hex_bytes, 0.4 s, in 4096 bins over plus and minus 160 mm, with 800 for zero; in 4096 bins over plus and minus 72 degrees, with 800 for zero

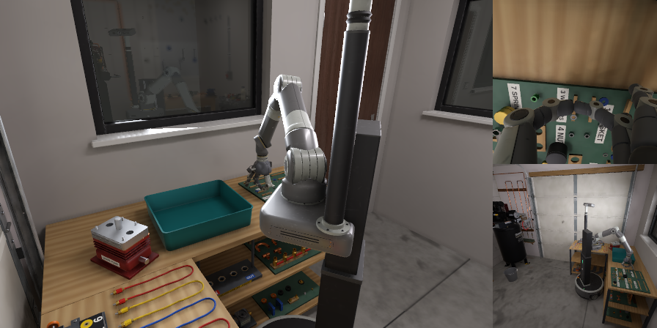R 86 693 1434, 0 100 0, -58 0 81, 0, tips 0 -13 157, 30 102 173, 0 7 159, -30 100 174. Base. Camera 753, 0 35 94, 100 0 0

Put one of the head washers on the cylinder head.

6F98057888007FF81BF1180078F80A8008EB76A8008848088008EE766800800800
